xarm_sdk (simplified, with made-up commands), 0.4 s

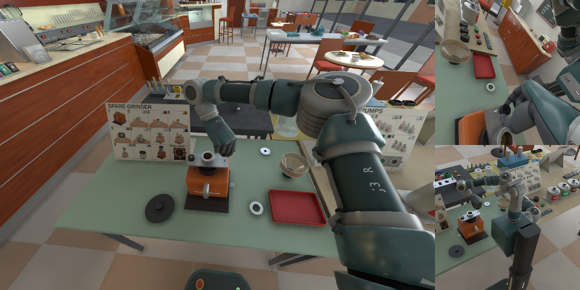R 482 17 241, -1 0 -100, -68 -73 1, 10, tips 14 30 123, 15 64 125, 7 45 63, -10 43 55, -22 42 50. Base. Head 6 46. Camera 134 7 635, 69 7 -72, 10 -99 0
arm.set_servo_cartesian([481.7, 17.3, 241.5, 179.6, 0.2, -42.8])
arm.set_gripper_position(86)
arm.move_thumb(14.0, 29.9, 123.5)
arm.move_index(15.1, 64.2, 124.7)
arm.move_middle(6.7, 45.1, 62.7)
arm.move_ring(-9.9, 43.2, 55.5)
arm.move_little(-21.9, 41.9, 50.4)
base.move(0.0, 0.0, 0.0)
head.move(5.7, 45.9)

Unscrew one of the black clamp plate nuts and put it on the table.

arm.set_servo_cartesian([476.5, 71.4, 250.0, 179.6, -0.3, -77.5])
arm.set_gripper_position(0)
arm.move_thumb(16.2, 46.0, 118.7)
arm.move_index(17.7, 48.5, 119.5)
arm.move_middle(6.7, 44.6, 63.1)
arm.move_ring(-10.2, 42.6, 55.7)
arm.move_little(-21.3, 41.5, 50.7)
